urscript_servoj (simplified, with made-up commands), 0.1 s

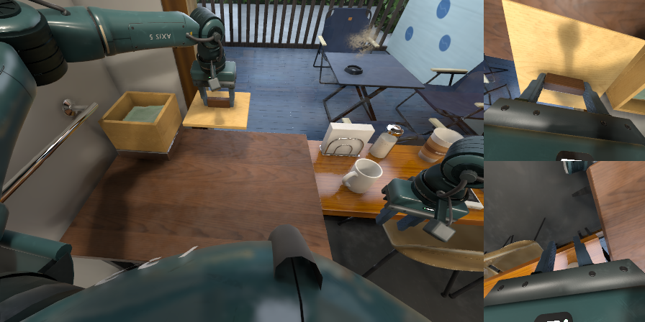R joints 70 70 -82 124 -101 85 -120, 359 -281 108, 0 1 -100, 10 100 1, 34. L joints 103 29 -109 71 -85 73 -132, 613 190 205, 22 2 -97, -11 99 0, 70. Torso joints 408. Base. Head 11 49. Camera 106 16 533, 65 13 -75, 20 -98 0
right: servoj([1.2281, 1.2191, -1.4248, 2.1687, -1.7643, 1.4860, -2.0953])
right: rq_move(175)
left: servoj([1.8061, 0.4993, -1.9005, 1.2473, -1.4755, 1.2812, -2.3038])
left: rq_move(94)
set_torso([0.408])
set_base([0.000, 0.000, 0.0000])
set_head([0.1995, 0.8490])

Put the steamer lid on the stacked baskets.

left: servoj([1.8298, 0.6022, -1.8935, 1.2709, -1.4720, 1.3053, -2.3844])
left: rq_move(117)
set_base([0.000, 0.000, 0.0002])
set_head([0.2012, 0.8482])
